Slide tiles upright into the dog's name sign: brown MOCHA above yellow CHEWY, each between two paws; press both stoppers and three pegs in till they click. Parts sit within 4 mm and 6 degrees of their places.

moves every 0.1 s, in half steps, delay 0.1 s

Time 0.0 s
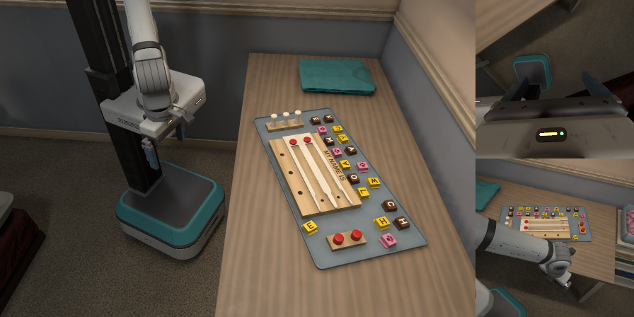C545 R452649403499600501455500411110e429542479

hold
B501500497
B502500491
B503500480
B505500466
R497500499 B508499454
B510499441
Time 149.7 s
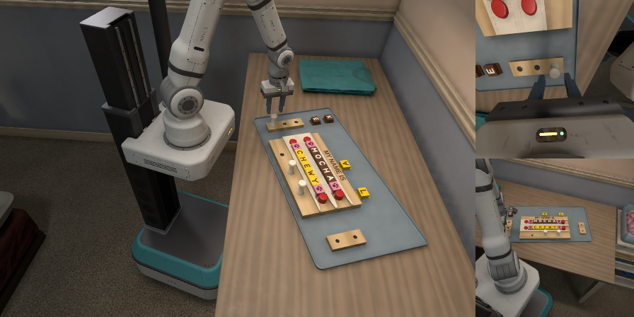C545 R534684494499600500403499476038e491545473

R500530500
R499530498
R500522500
R500514500499500498475
R500508500
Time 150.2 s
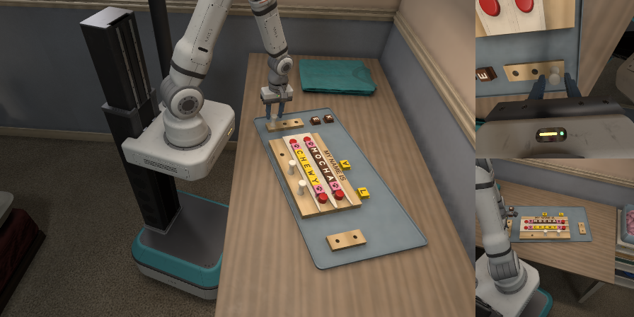C545 R534690494499600499403499476038e497548476

hold
hold
hold
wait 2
R500492500
R500480500
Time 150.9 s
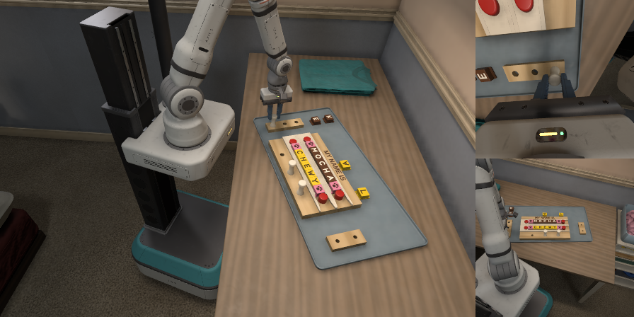C545 R534691494500600499403499476024e497549476

R500462500
R500452496
R501462478
R505480456
R510496422
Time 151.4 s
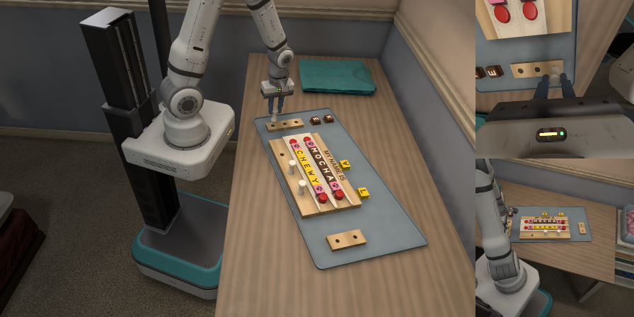C545 R534682492500600499403500476024e490545472

R513498392
R515500370
R517500365
R516504378
R512506399
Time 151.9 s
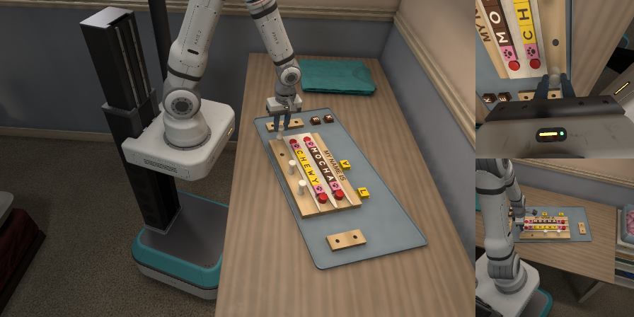C545 R538682464499600500403499476024e490544460

R507508434
R505506465
R503504488
hold
hold
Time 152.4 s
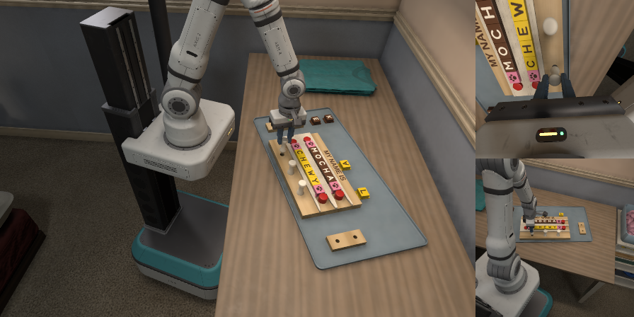C545 R539683452499600500403499476024e493544454

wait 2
R500502500
R500506500
R500510500
R500514500
R500516500
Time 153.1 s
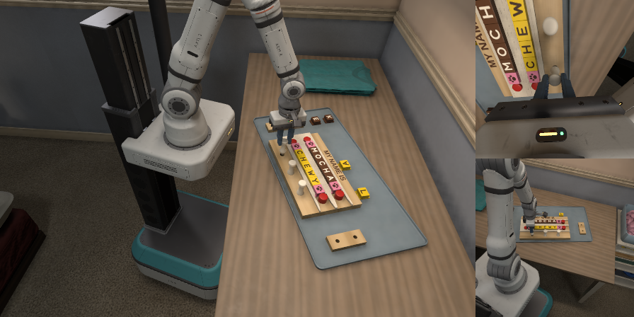C545 R539685452499600499403499476024e494545454

R498516501
R500514500
R500516500
R500518500
R500518500
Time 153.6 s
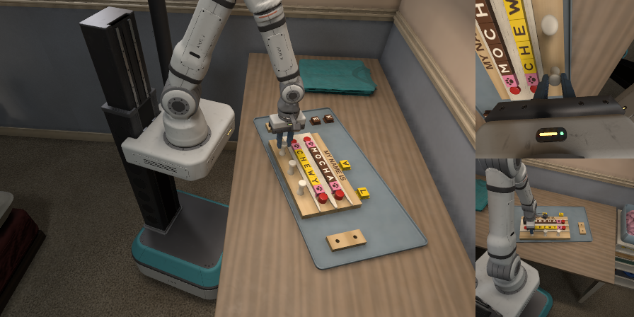C545 R539688452499600499403499476024e497546454

R500520500
R500518500
hold
R500512500500500500500
R500508500500500500514
R500506500
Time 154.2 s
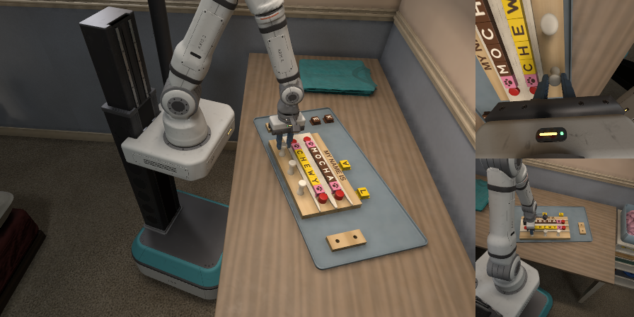C545 R539689452500600499403500476024e499547454

R500504500
R500500500
hold
hold
hold
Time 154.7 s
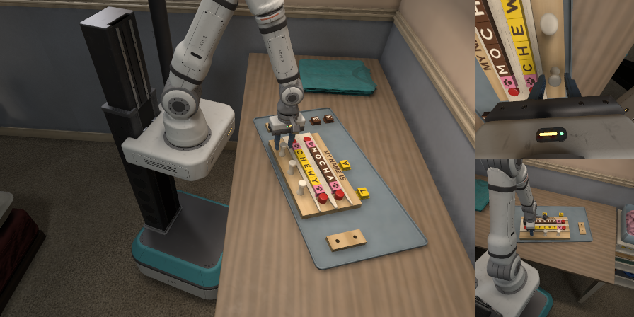C545 R539690452500600499403500476038e499547454

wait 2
R500494500
R500484500
R500460500
R500438500
R500420500
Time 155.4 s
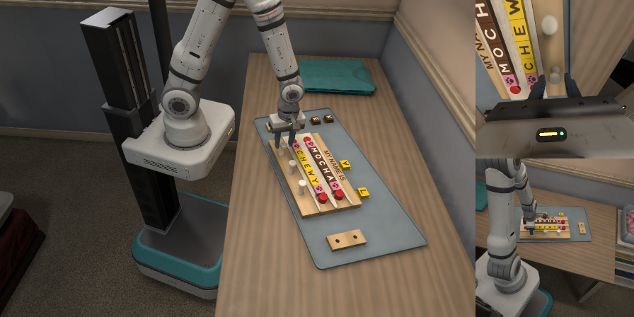C545 R539686452500600499403500476038e495546454

R497414499
R494416500
R492424501
R494448500
R496472500
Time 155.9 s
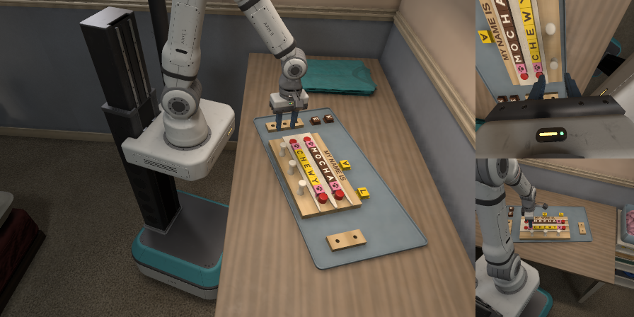C545 R538666452500600499403500476038e475539455

R500490500
hold
R500500500
hold
hold
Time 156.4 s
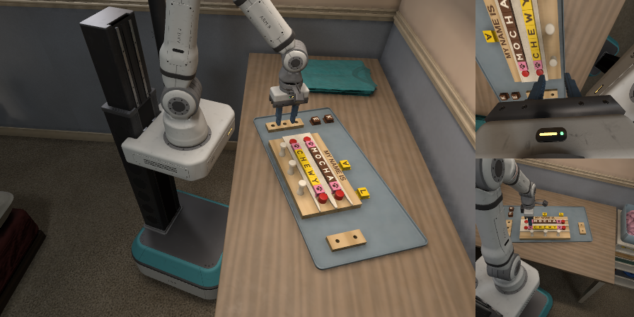C545 R538662452500600499403500476038e471539455

hold
hold
hold
hold
hold
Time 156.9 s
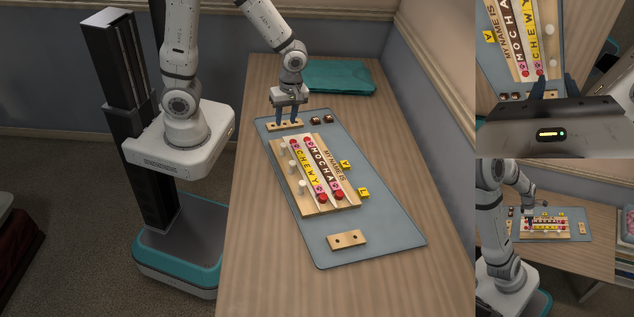C545 R537662452500600499403500476038e471539455

done
